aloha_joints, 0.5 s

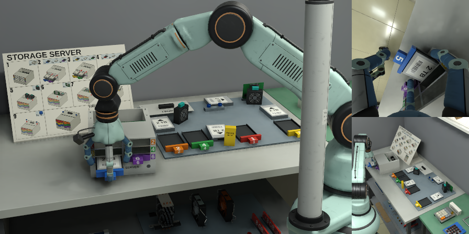R joints -47 45 74 -9 55 76, 416 441 72, 4 -1 -100, 91 -42 4, 96, tips 0 -56 146, 49 28 147, -49 29 147. Torso joints 284. Base. Camera -618 955 763, 74 -53 -43, -57 -82 2
[-0.813, 0.791, 1.299, -0.161, 0.953, 1.335, 0.68, 0.000, -0.056, 0.146, 0.049, 0.028, 0.147, -0.049, 0.029, 0.147, 0.284, 0.000, 0.000, 0.000]

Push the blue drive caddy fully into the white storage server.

[-0.909, 0.765, 1.392, -0.179, 0.902, 1.449, 0.68, 0.000, -0.056, 0.146, 0.049, 0.028, 0.147, -0.048, 0.029, 0.147, 0.284, 0.000, 0.000, 0.000]
